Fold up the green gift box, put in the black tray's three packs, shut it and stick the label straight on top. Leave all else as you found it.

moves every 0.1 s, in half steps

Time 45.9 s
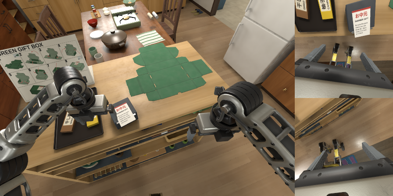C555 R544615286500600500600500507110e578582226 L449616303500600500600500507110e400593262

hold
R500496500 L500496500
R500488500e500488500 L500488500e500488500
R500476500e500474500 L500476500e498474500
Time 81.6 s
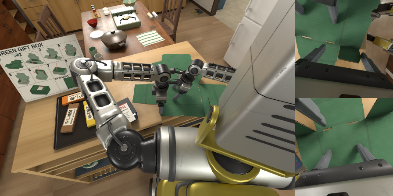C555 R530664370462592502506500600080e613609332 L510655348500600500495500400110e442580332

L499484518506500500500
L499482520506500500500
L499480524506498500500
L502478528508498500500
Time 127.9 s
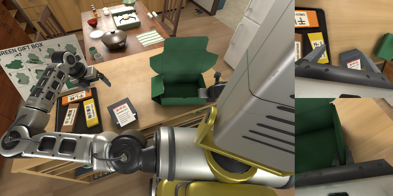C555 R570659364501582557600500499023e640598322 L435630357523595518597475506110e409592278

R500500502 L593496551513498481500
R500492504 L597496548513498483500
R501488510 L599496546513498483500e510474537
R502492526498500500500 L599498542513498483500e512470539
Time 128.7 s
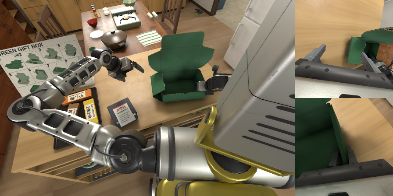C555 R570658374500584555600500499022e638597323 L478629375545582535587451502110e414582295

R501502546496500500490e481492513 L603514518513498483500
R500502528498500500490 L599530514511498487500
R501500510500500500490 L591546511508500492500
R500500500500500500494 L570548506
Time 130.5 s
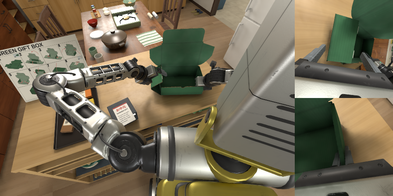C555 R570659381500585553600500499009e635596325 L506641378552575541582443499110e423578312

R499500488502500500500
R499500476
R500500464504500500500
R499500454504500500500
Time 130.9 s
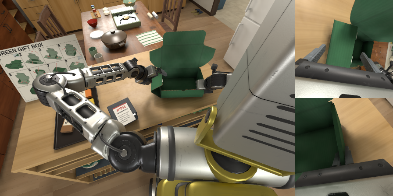C555 R570659375501584555600500499009e637597324 L506641378552575541582443499110e423578312

R499502450504500500500
R499502452504500500500
R500502460504500500500e510502493
R500502470e504496498
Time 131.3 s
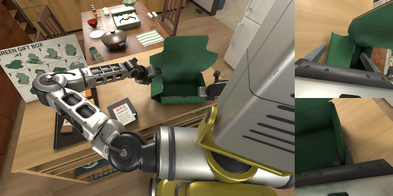C555 R570659365501582557600500498009e639598322 L506641378552575541582443499110e423578312

R499500484502500500500
hold
hold
R500502500 L514514501
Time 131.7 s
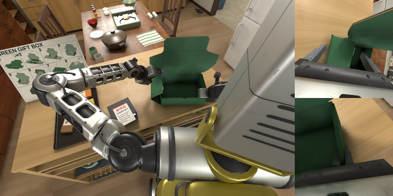C555 R570659364501582558600500498009e639598322 L506641378552575541582443499110e423578313

L530526500e516514525
L542520502e518516529
L546506501500500500496
L542506500500500502500
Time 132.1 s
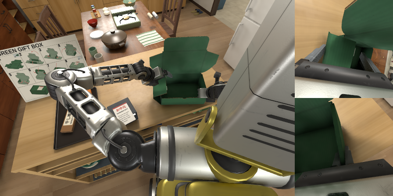C555 R570659364501582557600500498009e639598322 L515645378552575541583444499106e428580319

L532512498500500506485
L514518499500500502500
L498522500500500498481
L492522500500500502500
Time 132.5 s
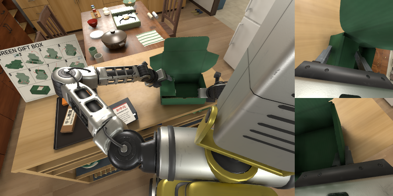C555 R570659364501582557600500498009e639598322 L517649378550576541584445499073e431582322

L496516500501500510488
L500522500501500520500
L500528500500500528490
L494530500500500528500e536488528
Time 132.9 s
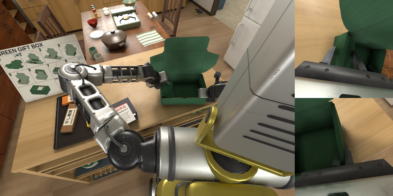C555 R571659363501583556600500498009e639598322 L516653378537583542591459499051e435581326

L492528500499500524486e533488524
L492526500500500532500
L498526498500500540500
L498524500501500544500
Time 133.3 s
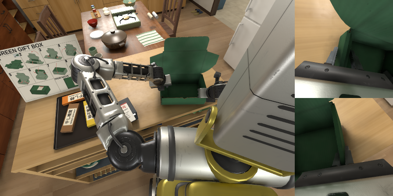C555 R570659364501582557600500498009e639598322 L515659378515589542599484499038e444578332

L498520502502500542494
L492506506508498528500
L489496511515500509490
L485490515516500501490
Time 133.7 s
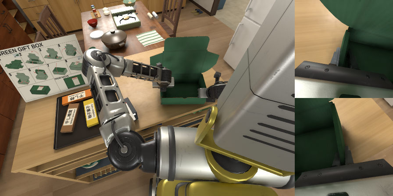C555 R570659364501582557600500498009e639598322 L513660380501587549600500498022e453576337

L487490515514500499490
L493494510508500500477
hold
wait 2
L498500502502498500500
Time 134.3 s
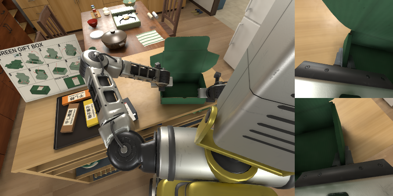C555 R570659364501581558600500498009e639598322 L512659381501585553600500498008e451576336

hold
hold
L498506502500498500507
L498512502
L496520502
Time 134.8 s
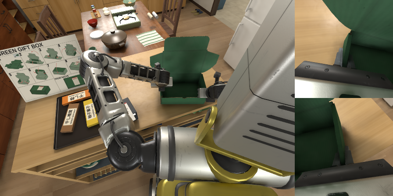C555 R570659364502582557600500497009e639598322 L512659381501585552600500498009e451577336

L496526500
L496528498
L496532498
hold
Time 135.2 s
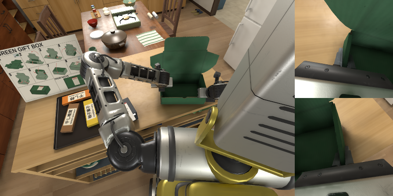C555 R570659364502583556600500497009e639598322 L512660382502585553600499498009e451578336

hold
L494530498500498502500
hold
hold
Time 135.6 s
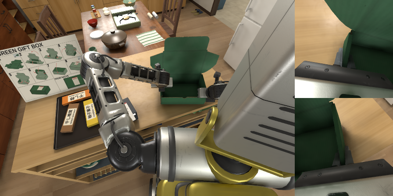C555 R570659364502583556600500497009e639598322 L512660382502585553600500498009e451578336

L488526495495498518514
L482522493490498533510
L482524493492496529500
L490526497e519520511
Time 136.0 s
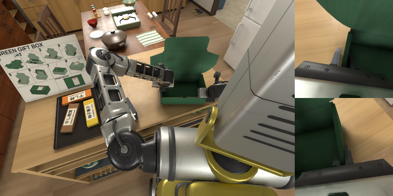C555 R570659364502583556600500497009e639598322 L511661381490587549599513497020e456576338

L490532497e500532506
L490538497e502532506
Le504526506
hold
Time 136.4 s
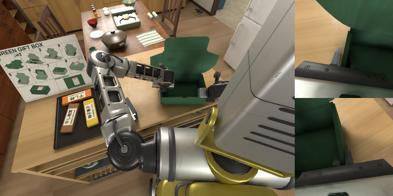C555 R570659364502583556600500497009e639598322 L511662381490587548599513497020e455579338

hold
hold
L488542499
L488546499
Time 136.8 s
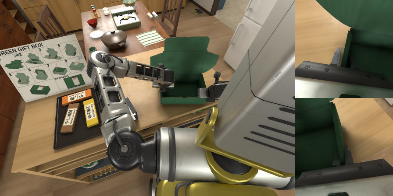C555 R570659364502583556600500497009e639598322 L511662381490587548599513498020e455580338

L488548499
hold
hold
hold
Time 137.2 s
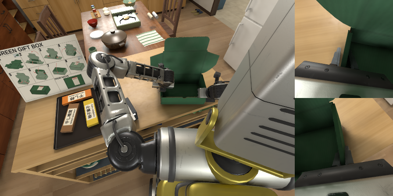C555 R570659363502583556600500497009e639598322 L511662381490588547599513497020e455580338

hold
L492518498506498500503
L498496500510498493504
L502484504513498485500
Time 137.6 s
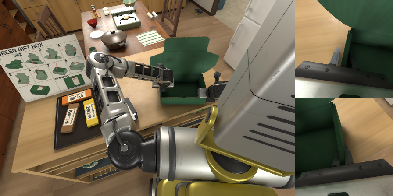C555 R570659364502583556600500498009e639598322 L511661381492588547599510498024e453580338

L508478506515500479500
L508486504511500485500
L504496502
hold
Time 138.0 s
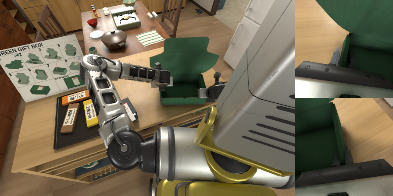C555 R570659364501582557600500499009e639598322 L512658381500585553600500499024e449581336

hold
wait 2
L500502500
L500504500
hold
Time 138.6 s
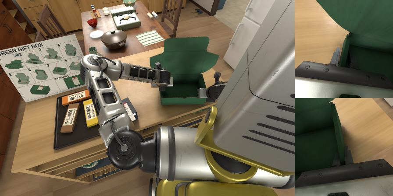C555 R570659364501582557600500498009e639598322 L512659381500585553600500499024e449581336

hold
hold
L500504500500500500476
L500506500
hold
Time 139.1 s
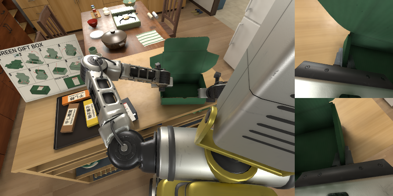C555 R570659364501582557600500498009e639598322 L512659381500585553600500499009e449581336

R498500500500500500514
R498500500502500500513 L500506500
R500500502 L500506500
R502494504500500500500
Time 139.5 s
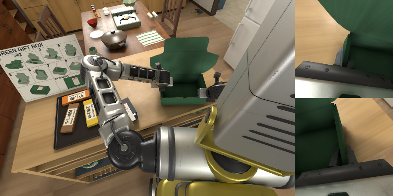C555 R570659364501582558600500499022e639598322 L512659381500585552600500499009e449581336

R503490510 L500504500502500500500
R502492526496500500500
R502500542492500500500
R501504548492500500500
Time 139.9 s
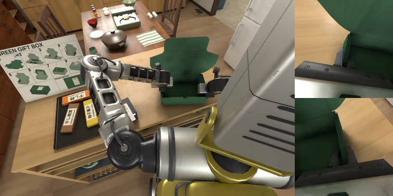C555 R570658370501584554600500498022e639597323 L512659381501585552600500499009e449581336

R501506548492500500500
R503506548492500500500
R503504544492500500500
R502504528494500500500e488490509
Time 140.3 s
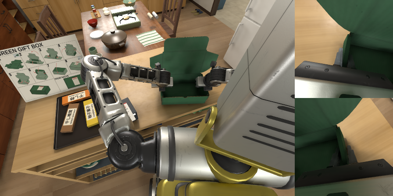C555 R571659379500587549600500499022e636597325 L512659382500585553600500500009e449581336

Re494492504
hold
R502502500500500500478
hold
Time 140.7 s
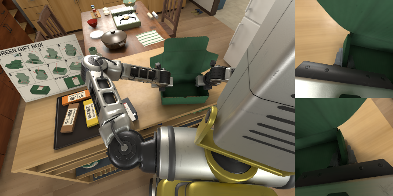C555 R570659380500587548600501499013e635596325 L512659382500585553600500500009e449581336

hold
hold
hold
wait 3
R510506499501502482514
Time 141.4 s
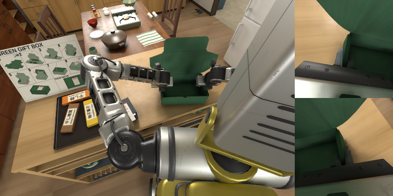C555 R571659380501587548600499499013e635596325 L512659382500585553600500499009e449581336

R518510501500502468511
R512512501500500474500
R514518501
R514528501
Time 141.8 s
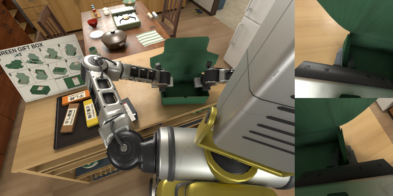C555 R572660380512586550599486500021e630595328 L512659381500585553600500499009e449581336

R512538501
R512546501
R512554501
R512554501
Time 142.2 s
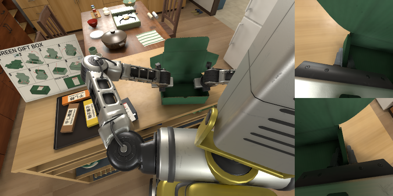C555 R572661380512586549599486500021e630596328 L512659381500585553600500499009e450581336

hold
hold
hold
R508546504502502498504
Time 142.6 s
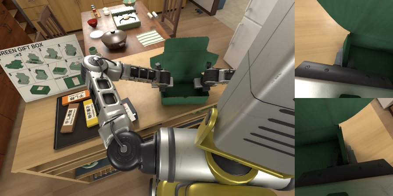C555 R572662379512587547599486500021e630596328 L512659381500585553600500499009e450581336

R504542504504502502500
R502528506504502504500
R500512506506502506500
R498496506507502514500e519498489
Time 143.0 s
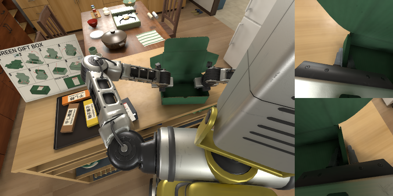C555 R571661379508588546600491500025e631596328 L512659381500585553600500499009e449581336

R496484506507502520500 Le502494500
R498486506507500516500
hold
R498498500502500502500
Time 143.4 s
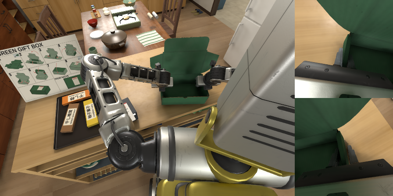C555 R571659380500587548600500499025e635596325 L512659381501585553600500499009e449580336

hold
R500502500500500498500
R506506502499500484500
R512510501500500472500
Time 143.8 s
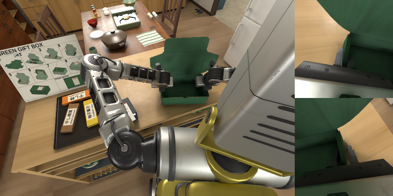C555 R572660380507587548600492499025e634595326 L512659381501585553600500499009e449580336

R508516502501500480500
R504522500
R502532500
R502542500
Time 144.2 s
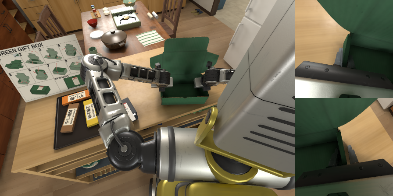C555 R572661380511587549599487499025e631596328 L512659381501585553600500499009e449580336

R504542500
R504538500
hold
hold
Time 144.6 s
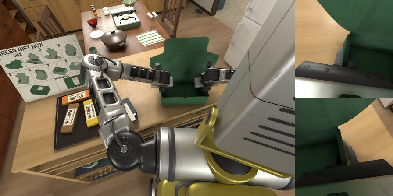C555 R572662380511588547599488500025e631596328 L512659381501585553600500499009e450581336

R502512502
R502490502e498486502
R502488504e496490502
R502492504506500498494e500496500
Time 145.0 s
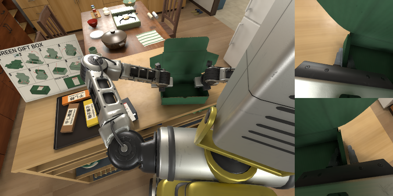C555 R572660380512587547599487499025e631595328 L512659381501585553600500499009e449581336

R504498502
R508498502
hold
hold
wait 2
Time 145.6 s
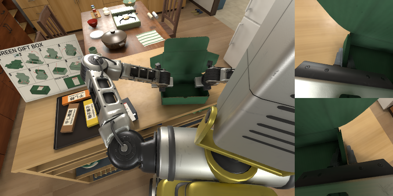C555 R572660380512587548599487500020e631594328 L513659381501585553600499499009e449580336

hold
R496502502501502514500
R490502503500502526480
R492502500499500522500
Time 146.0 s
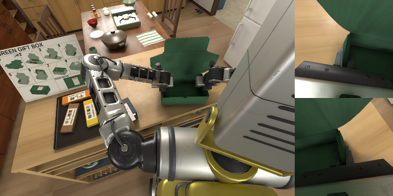C555 R571660380502587549600499499009e634596326 L512659381501585553600500499009e449580336

R498502500500500508500
R498500500
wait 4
R500502502500500500507
R500506500
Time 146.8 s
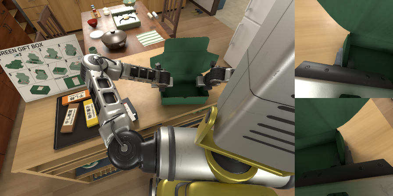C555 R571660380500587549600500499009e635596325 L512659381501585553600500499009e449580336

R500516500
R500528500
R500538500
R502546498
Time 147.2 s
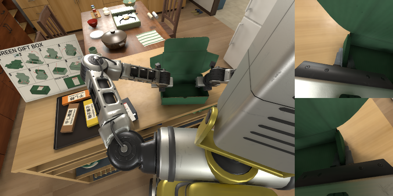C555 R571661380501587549600500499010e635597325 L512659381501585553600500499009e450580336

R502544498
hold
R502542500
hold
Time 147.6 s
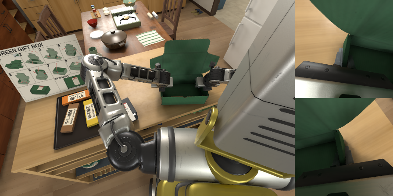C555 R571661380501588548600500499010e635598325 L512659381501585553600500499009e450581336

hold
L500514500500500500507
L500524500
L498536500
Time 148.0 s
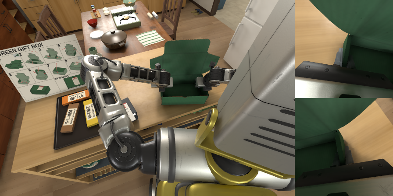C555 R571661380501588548600500499009e635598325 L512660381501584554600500499009e450581336

L498542500
L498540500
R502540500502500500515 L498538502500502500515
hold
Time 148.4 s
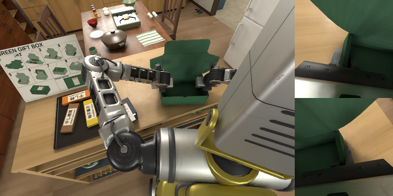C555 R571661380500588548600500499009e635598325 L512661381501586552600500499024e450582336

L496534504
hold
hold
hold
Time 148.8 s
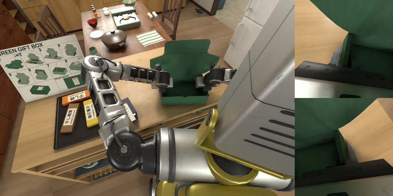C555 R571662380499588547600501499024e635598325 L513661381502586551600499498024e450582336

R504536502 L494530504
R504522502 L494518504
R504508502e500498500 L494504506
R502494504e502490500 L496490506
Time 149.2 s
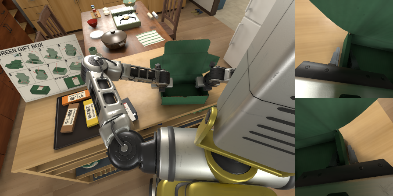C555 R571661380500589547600501499024e635597325 L512661381501586551600500498024e449582336

R502484502 L498480506
R502484502 L500482504
hold
L498498502
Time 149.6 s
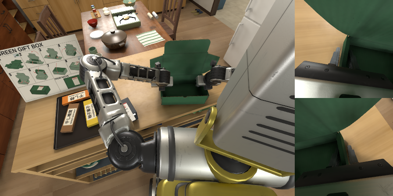C555 R571659380500587549600500499024e635596325 L512658381501585553600500498024e449580335

hold
L500500500
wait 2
R500504500
L502500500
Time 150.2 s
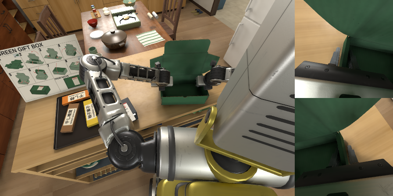C555 R571659380500587549600500499024e635596325 L512658381501585553600500499024e449580335

hold
hold
hold
R496490500500500500511 L504490500500500500511
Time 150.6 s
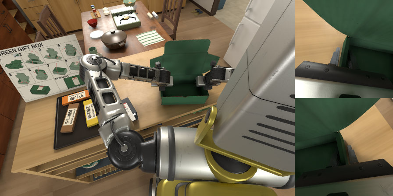C555 R571659380501587549600500499024e635596325 L512658381501585553600500499029e449580335

R492478498498500500500 L506478498498500500500
R494470492494494500500 L506472492492506500500e498476494
R497468486486488499500 L503472484484512501500e489468489
R501458478478480499500 L501464476474520502500
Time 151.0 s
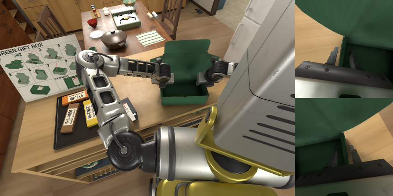C555 R570652378498591542600500505035e636592325 L513651379503589546600500492035e448575334

R500448474474476500500 L498454470468524502500
R500444470470474500500 L498448468466526502500
R504444470474472502500 L492450468466524502500
R531438474495468510500 L460458468476514501500
